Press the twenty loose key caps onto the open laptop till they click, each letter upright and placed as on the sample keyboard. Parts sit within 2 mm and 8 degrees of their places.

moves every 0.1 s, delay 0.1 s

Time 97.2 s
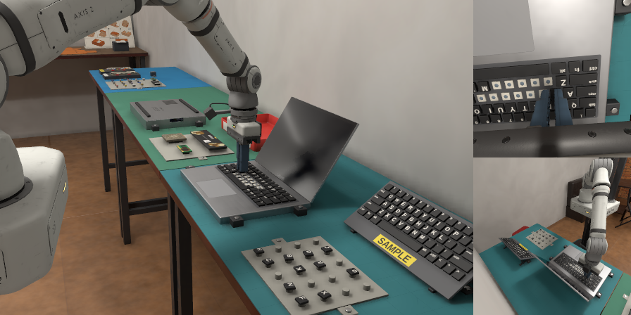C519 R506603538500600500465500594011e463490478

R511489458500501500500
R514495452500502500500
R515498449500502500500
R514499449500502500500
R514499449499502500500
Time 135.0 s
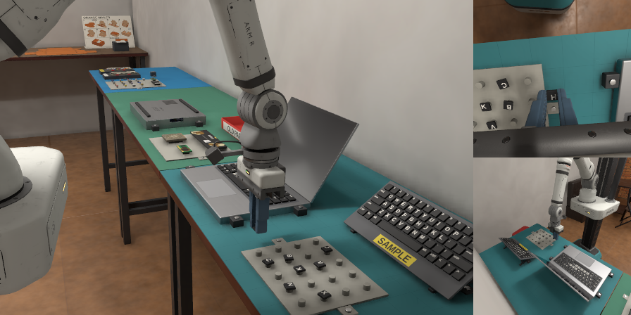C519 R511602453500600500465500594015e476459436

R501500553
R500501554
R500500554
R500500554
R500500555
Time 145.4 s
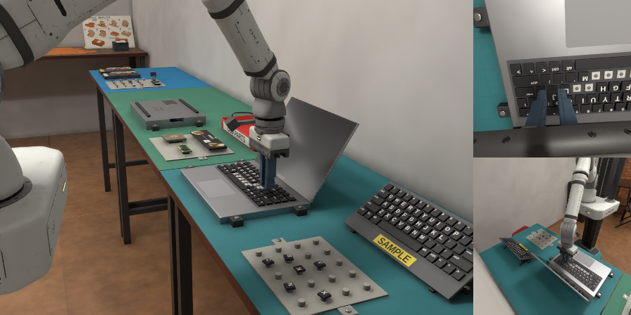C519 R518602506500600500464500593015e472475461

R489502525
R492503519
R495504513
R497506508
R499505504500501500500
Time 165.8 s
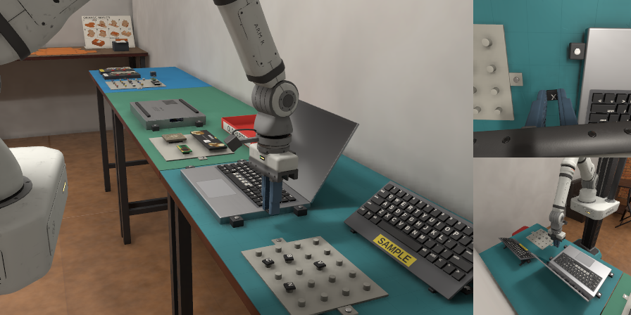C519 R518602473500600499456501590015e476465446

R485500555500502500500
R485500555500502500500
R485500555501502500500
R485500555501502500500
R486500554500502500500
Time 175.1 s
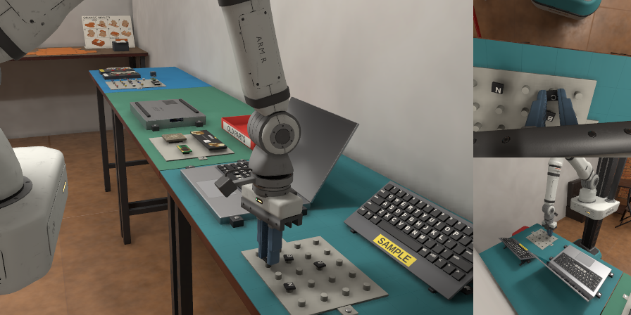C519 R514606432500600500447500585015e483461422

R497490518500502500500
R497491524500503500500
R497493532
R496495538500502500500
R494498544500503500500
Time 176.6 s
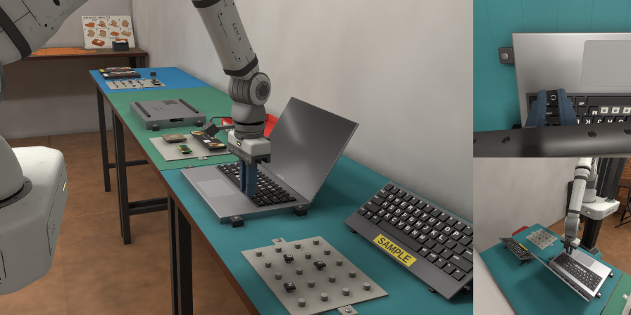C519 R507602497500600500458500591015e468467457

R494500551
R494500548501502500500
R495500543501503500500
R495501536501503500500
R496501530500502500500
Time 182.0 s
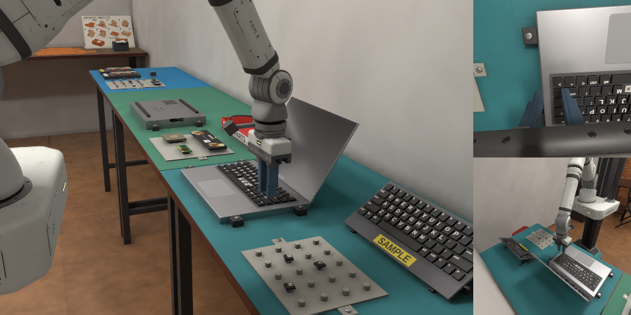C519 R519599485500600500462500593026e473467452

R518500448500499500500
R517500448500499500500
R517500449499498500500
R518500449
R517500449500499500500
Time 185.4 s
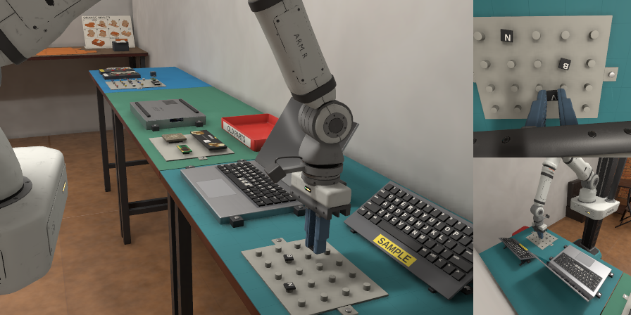C519 R535603436500600500458500591015e487466421

R486497540
R485499546500501500500
R484500550
R483500551500501500500
R482500551
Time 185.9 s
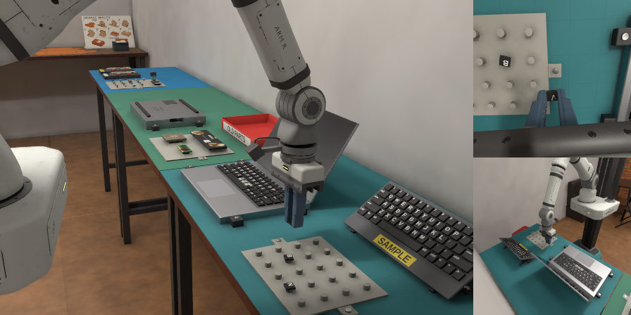C519 R527602459500600500460500592015e482465435

R482500551501501500500
R483499551501501500500
R483499551500501500500
R483500551500501500500
R483501551500501500500
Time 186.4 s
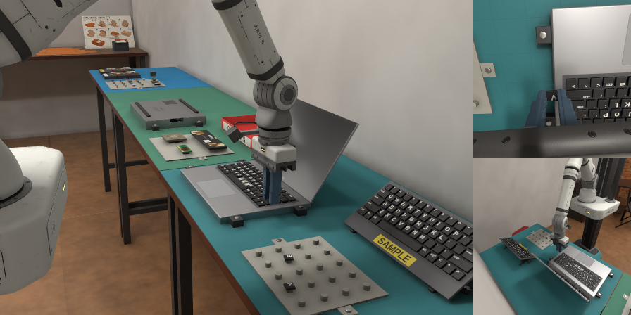C519 R520602482500600500461500592015e475468450

R483500550501501500500
R483499550501501500500
R483499548
R485500545500501500500
R487501539
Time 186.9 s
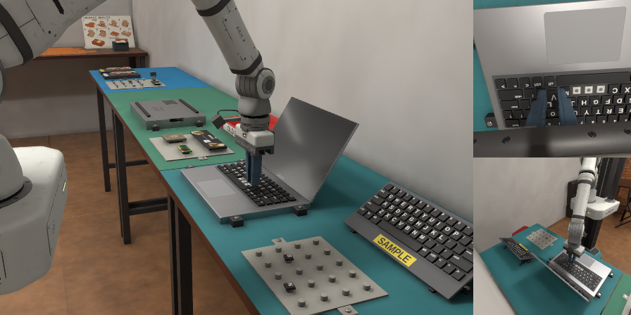C519 R510602511500600500463500593015e468474464

R489501533500501500500
R491502526501501500500
R494503519
R496504513500501500500
R497505508
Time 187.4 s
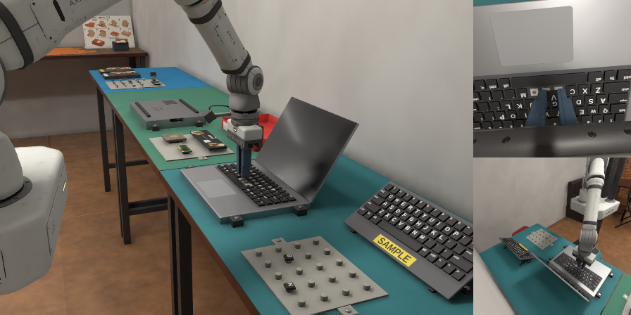C519 R506603525500600500465500593015e464480472

R498506504
R499505502
R500503501
R500501500
hold
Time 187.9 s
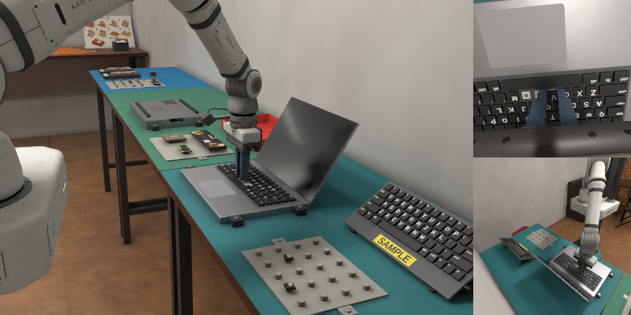C519 R505605527500600500465500594015e464483473

hold
R500500500500500500510
R500500500500500500506
hold
hold
R500499500
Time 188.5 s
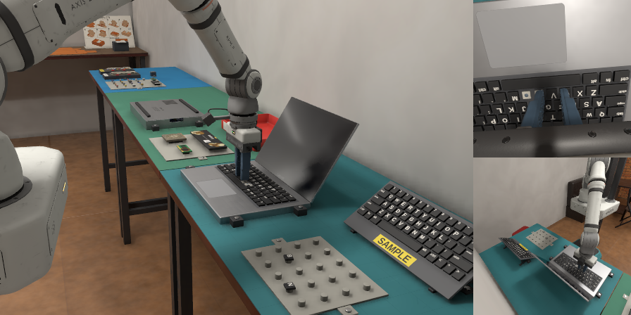C519 R505605527500600500465500594022e464483473

R500497500
R500496500
hold
hold
hold
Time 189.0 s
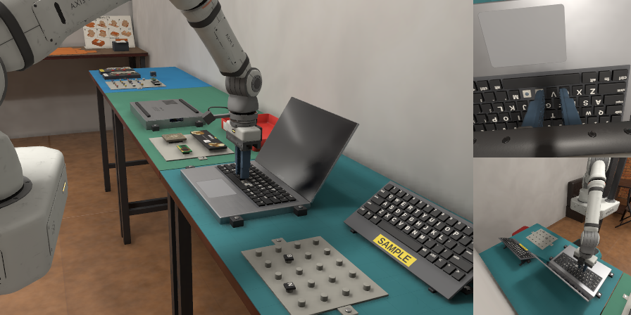C519 R505604527500600500465500594021e464482473

R500500499500500500495
hold
hold
R500499500500500500495
hold
R499500500500500500497
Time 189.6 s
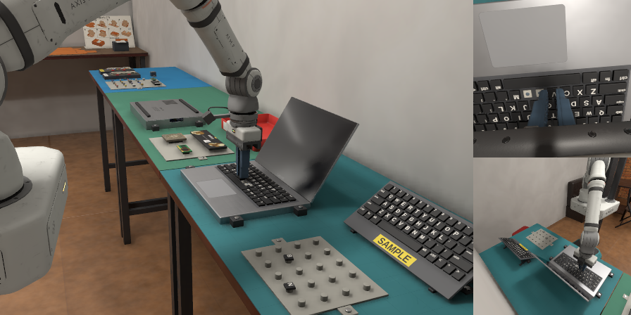C519 R505604527500600500465500594011e464482473

hold
R500500500500500500497
hold
hold
R499501500
R499504500
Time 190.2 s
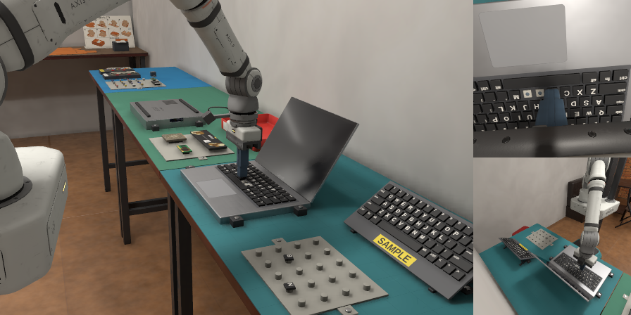C519 R505604527500600500465500594000e464482473

R499508500
R499509500
R499509499
R499510500
hold
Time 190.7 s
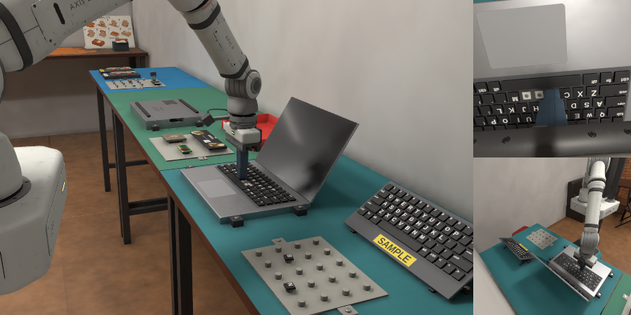C519 R505605527500600500465500594000e464483474

hold
R500500496500500500526
R501491491500501500500
R504485479500502500500
R506483468500502500500
R509489457500503500500
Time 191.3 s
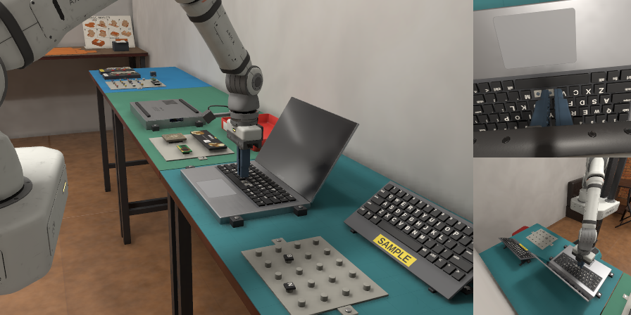C519 R506601521500600500467500594011e464479471

R511495451500504500500
R512498448500505500500
R511499448500504500500
R511500448499504500500
R511499449499504500500
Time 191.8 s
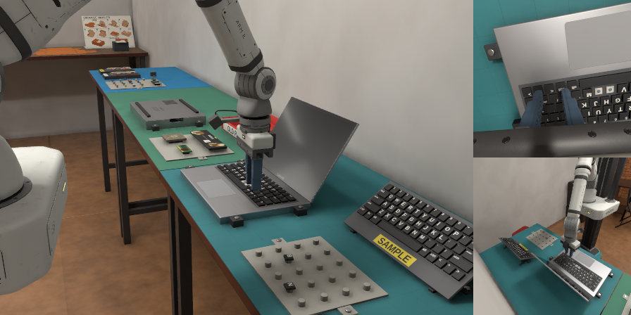C519 R511600496500600501473500596026e468468458

R511500448500504500500
R511500448500504500500
R511500448500504500500
R511499449499504500500
R511500449499505501500
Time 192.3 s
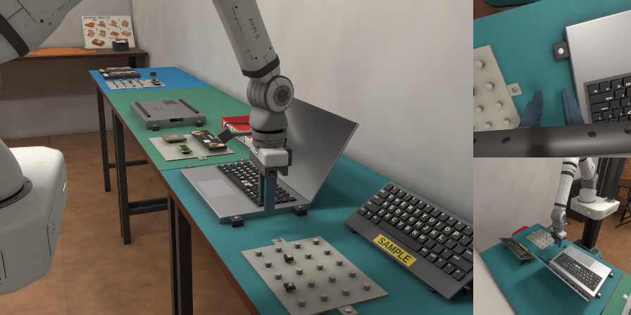C519 R517600469500600501480499598026e474462444

R512500449500505500500
R511501448500504500500
R510504450499504500500
R509510457499504500500
R508516466500503500500
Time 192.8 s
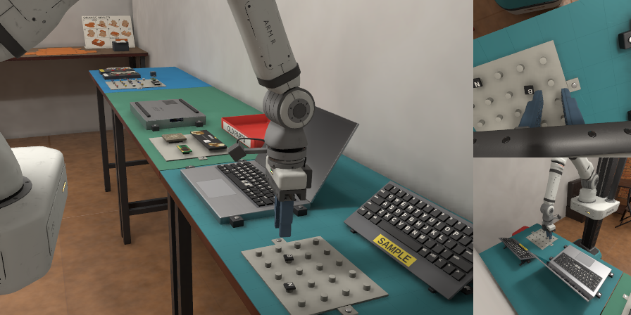C519 R522601443500600500488500599026e480460429

R505517479500502500500
R502515491
R500510498
R500506500
hold
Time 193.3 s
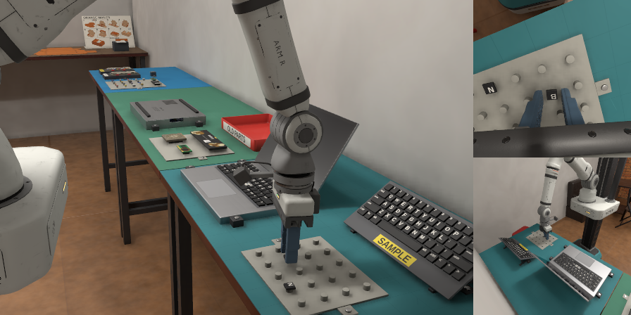C519 R524608435500600500491500600026e485465423

hold
hold
R500500500500500500495
hold
hold
hold
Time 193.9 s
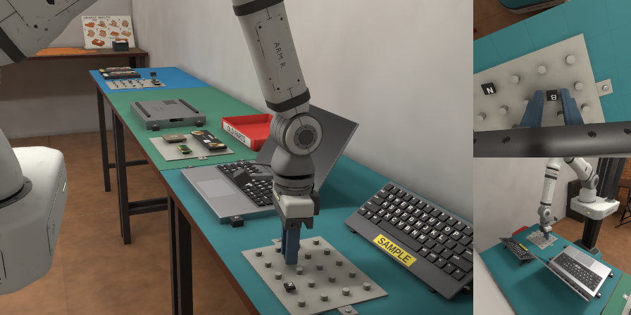C519 R524608435500600500491500600025e486466424

R500500500500500500495
hold
R500500500500500500495
R499499500
hold
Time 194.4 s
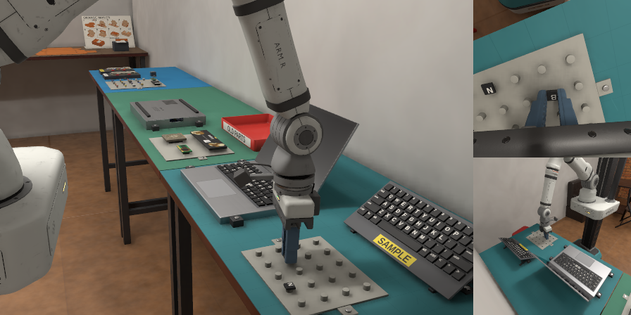C519 R524608435500600500491500600015e486466424

hold
R500498500
R500495500
R500492502500499500500
R499490507500498500500
R497489514500497500500
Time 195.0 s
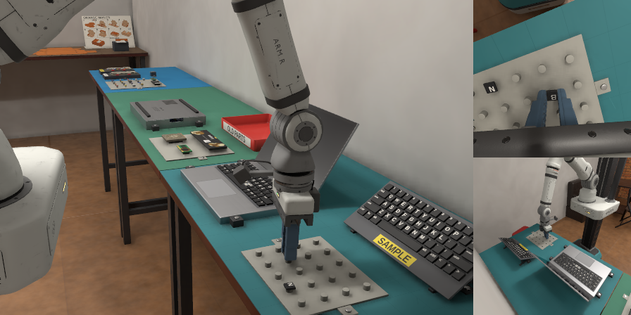C519 R524607435500600500490500600015e485464424

R495490520500497500500
R494492527500497500500
R493494534500497500500
R492496541500497500500
R490499547500496500500
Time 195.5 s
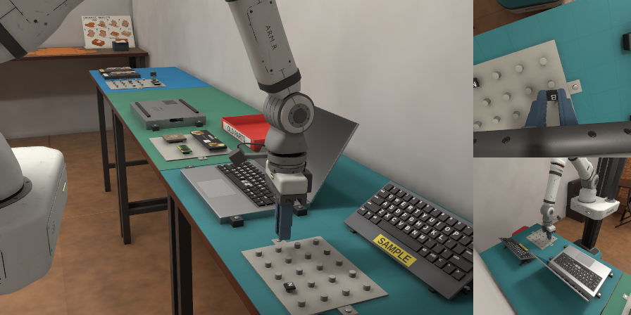C519 R521602447500600500485500599015e480462430

R489500550500496500500
R490500551500497500500
R489500551501497500500
R489500551501496500500
R489500551501496500500
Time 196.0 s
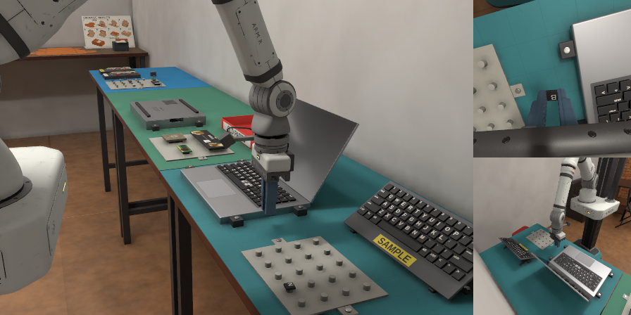C519 R517602470500600499480501598015e475464445

R490500551500497500500
R490500551500497500500
R490500551500497500500
R490500549501497500500
R490500545501496500500
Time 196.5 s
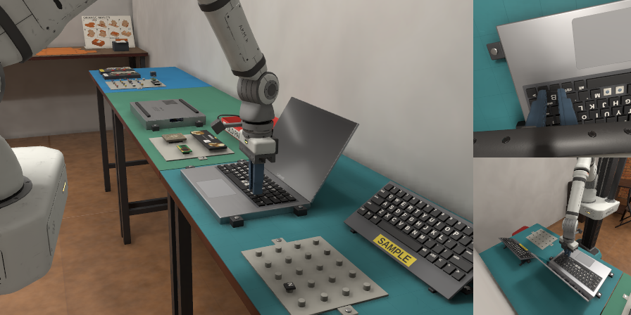C519 R512602499500600499473501596015e469471459

R492500539501496500500
R493501532500497500500
R495501526500497500500
R496503520500497500500
R497504514
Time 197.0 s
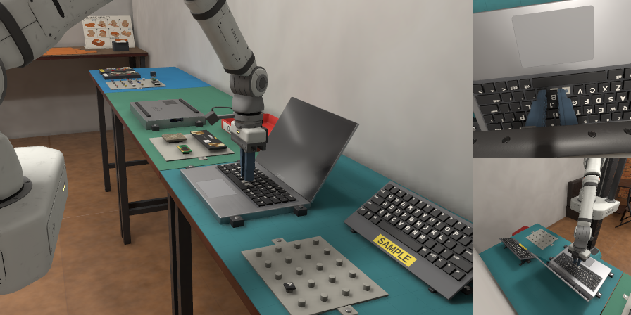C519 R508602518500600500467500595015e465477469

R498506508501499500500
R499506504
R500505501
R500503500
hold
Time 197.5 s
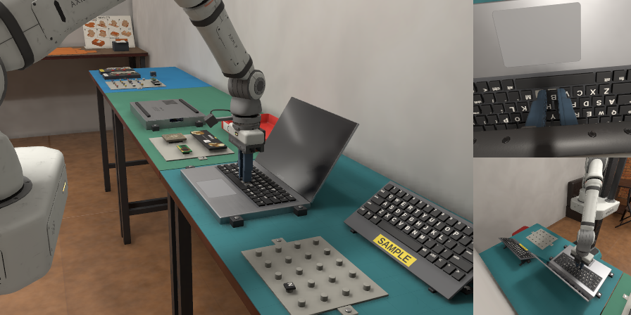C519 R507605523500600500465500594015e465481471

hold
R500500500499500500510
R500500500499500500506
hold
hold
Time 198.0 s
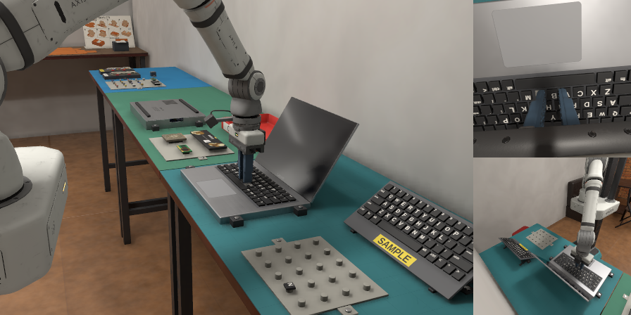C519 R507605522500600500465500594018e465481471

hold
R500498500
R500496500
hold
hold
hold
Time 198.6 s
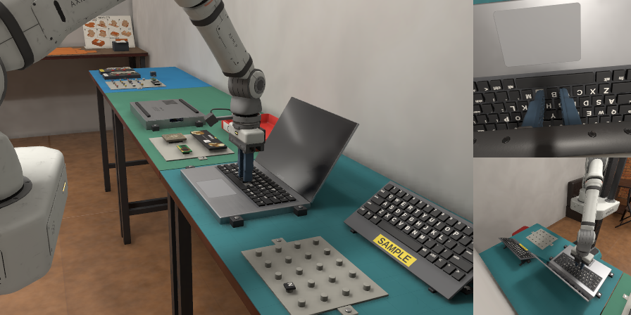C519 R507604522500600500465500594021e465481471

R500500500500500500495
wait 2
R500499500500500500495
hold
R499499500500500500497
R499500500
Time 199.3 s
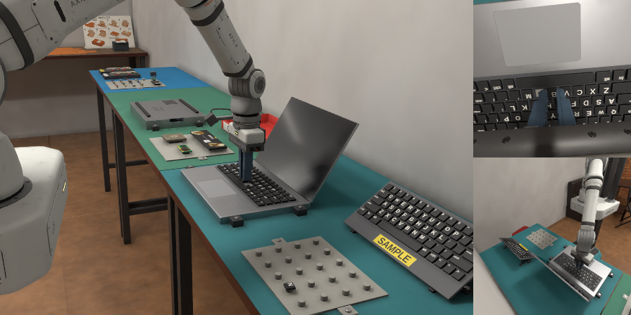C519 R507604522500600500465500594012e465481471

R500500500500500500497
hold
hold
hold
R500503500
R500506500
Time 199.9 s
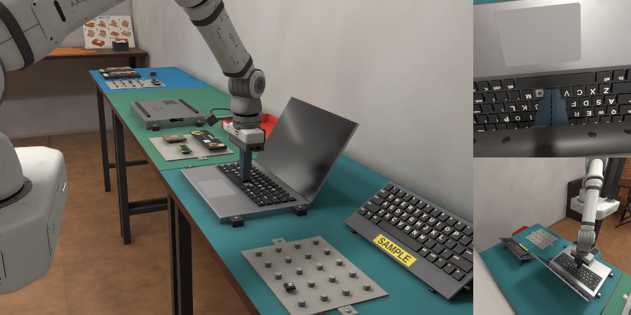C519 R507604522500600500465500594000e465481471

R500509500
R499509500
R499510500
R499510500500500500500
hold
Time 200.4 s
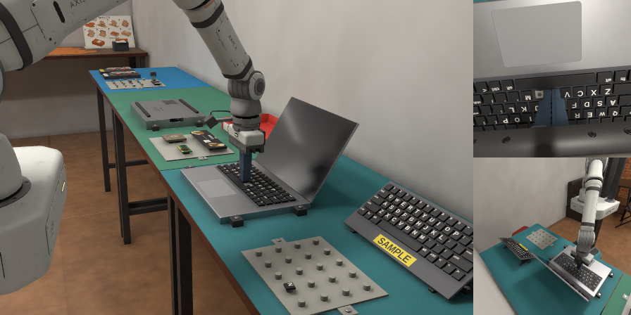C519 R507605522500600500466500594000e465482472

hold
R500500497500500501526
R501491492
R502485479
R504483467500501500500
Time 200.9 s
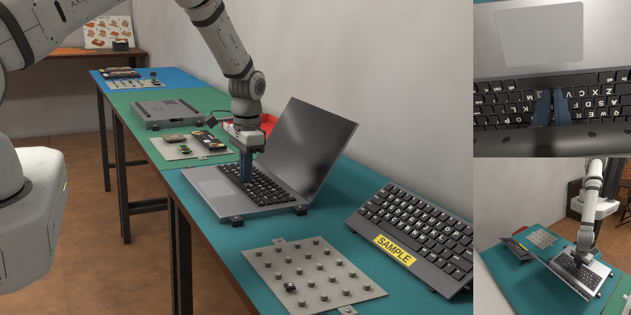C519 R507605521500600500466500594010e465480470

R506489455500502500500
R508495448500502500500
R508498444500502500500
R508499443499502500500
R508500444499502500500
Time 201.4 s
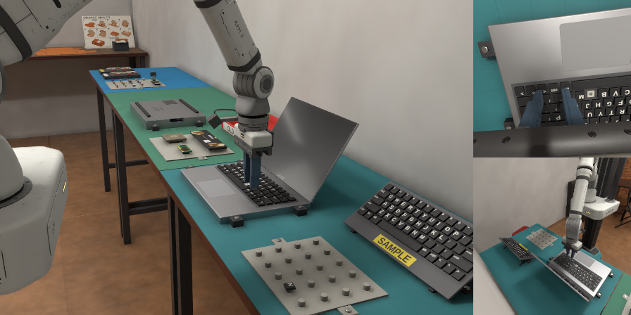C519 R510600501500600501468499595026e468468458

R508500444500502500500
R508500444500502500500
R508499444499502500500
R508500444499502500500
R508500444500502500500
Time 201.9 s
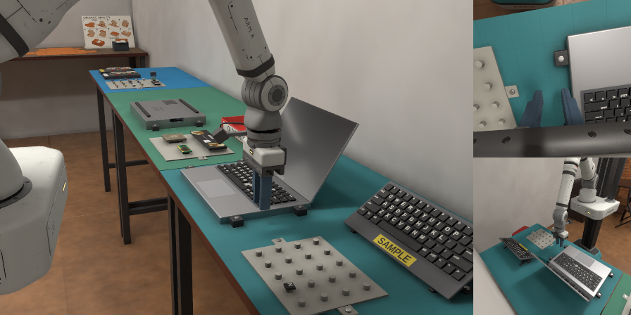C519 R514600472500600500471500596026e474461443

R508500444500502500500
R508499445499502500500
R508499445499502500500
R508500444500502500500
R508502444500502500500
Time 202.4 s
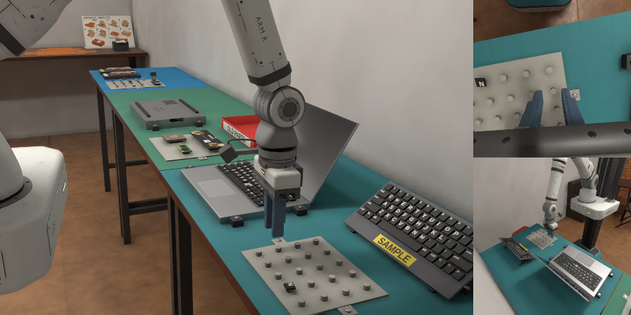C519 R518599441500600500475500597026e478458426

R508504446500502500500
R507510454499502500500
R505515464
R503518480499501500500
R501515491
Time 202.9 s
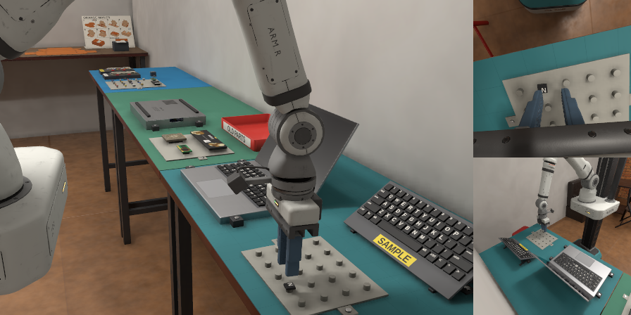C519 R521603415500600500478500598026e484460410

R500511498
R500506500
hold
R500500500
hold
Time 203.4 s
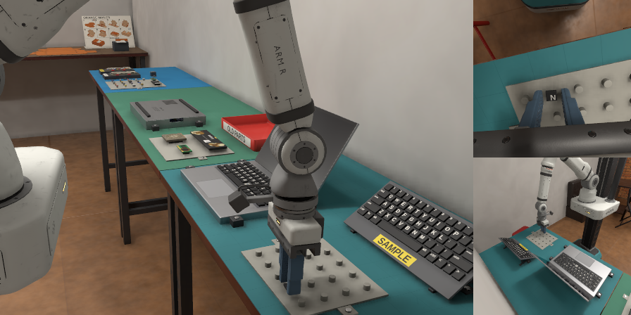C519 R521608413500600500479500598026e487463409

hold
R500500500500500500495
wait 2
R500500500500500500495
hold
R500500500500500500495
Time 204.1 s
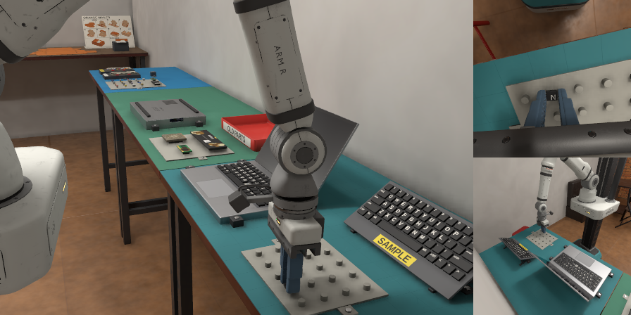C519 R521608413500600500479500598017e487463409

hold
R500500500500500500495
R499498500
R499494500
R499491503
R499490507500499500500
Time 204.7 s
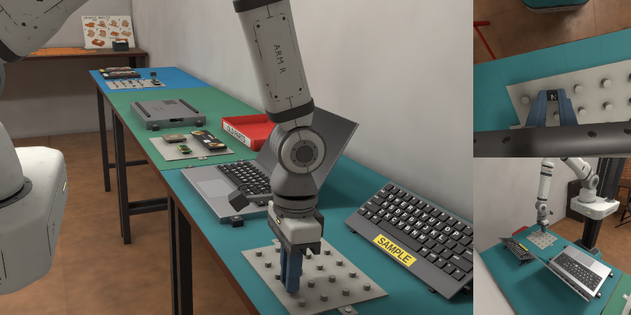C519 R521607413500600500479500598015e486463409

R499490514
R498490522500498500500
R496492530
R494494537500498500500
R494496544
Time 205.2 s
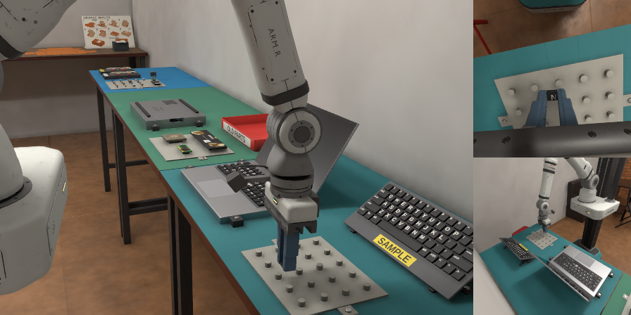C519 R520603422500600499476501597015e483459415

R493498550501498500500
R492500554
R492500555500498500500
R493500555
R492500555501498500500
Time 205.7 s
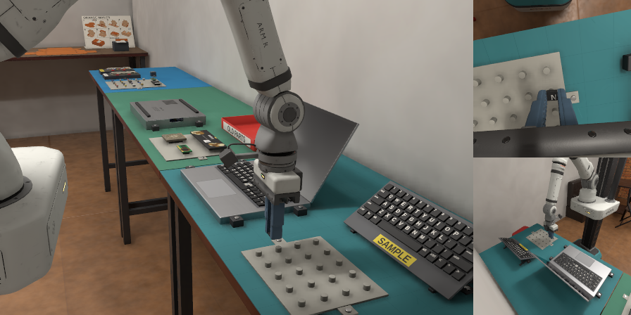C519 R517602447500600499474501596015e479460431

R492500555
R493500555501499500500
R493500555500498500500
R492500555
R493499555500498500500
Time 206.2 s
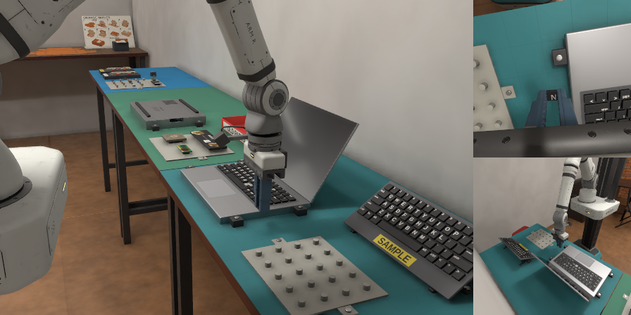C519 R514602476500600500471500596015e474464448

R493500554
R493500552501498500500
R493500548
R494500542501498500500
R495501535500498500500
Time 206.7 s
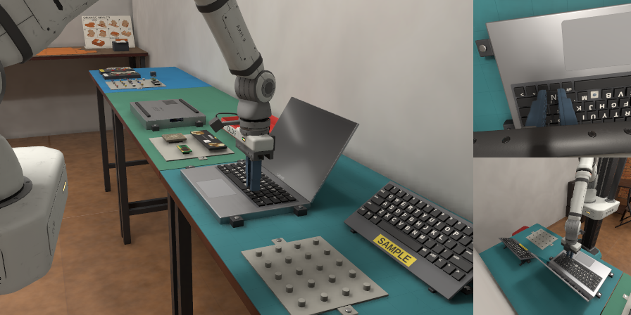C519 R510602503500600500468500595015e468472461

R496502528
R497503521500499500500
R498505514
R499506509501499500500
R500505505
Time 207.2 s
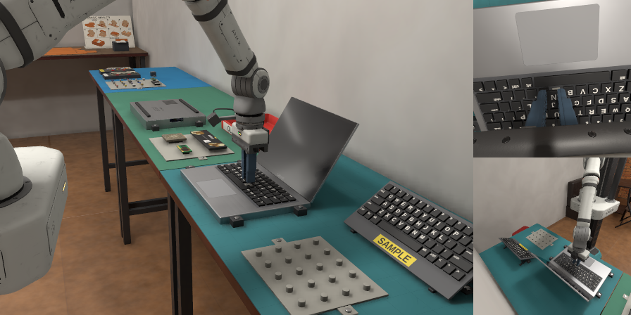C519 R509603517500600499466500594015e466478468

R500505501
hold
hold
R500500500
hold
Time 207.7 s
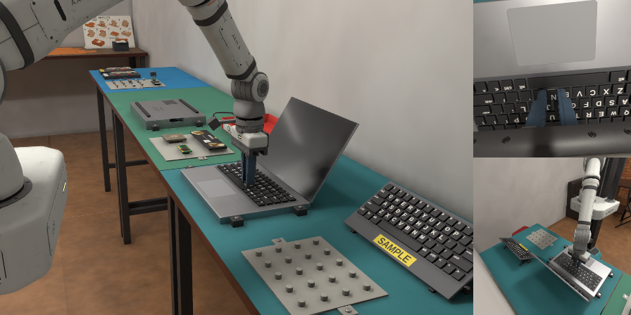C519 R509605518500600500465500594015e467480469

hold
R500500500500500500510
R500500500500500500506
hold
hold
R499499500
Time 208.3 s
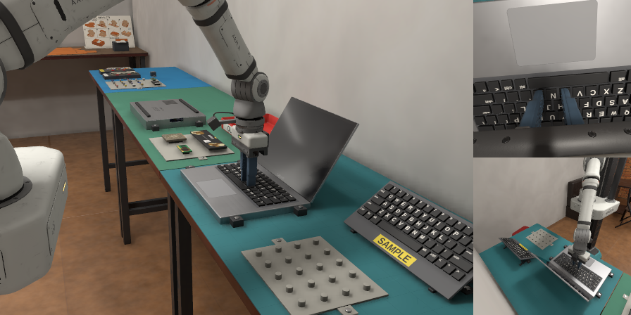C519 R509605518500600500465500594022e467480469

R499497500
R500496500
hold
hold
hold
